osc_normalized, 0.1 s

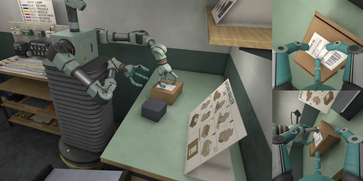R 516 3 148, 96 -9 -25, -24 6 -97, 106, tips 0 -62 147, 52 30 147, -52 30 147. L 673 49 98, 36 -10 -93, -64 -75 -17, 51, tips 0 32 133, 28 -16 133, -30 -17 134. Base. Camera 803 -1009 645, -28 82 -49, 95 33 1

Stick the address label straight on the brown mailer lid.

[-0.011, -0.088, 0.028, -0.006, -0.002, -0.007, -1.00, 0.000, -0.024, -0.001, 0.020, 0.010, 0.000, -0.018, 0.011, 0.000, 0.000, -0.002, -0.017, 0.000, 0.000, 0.000, 0.31, 0.000, 0.000, 0.000, 0.000, 0.000, 0.000, 0.000, 0.000, 0.000, 0.000, 0.000, 0.000]
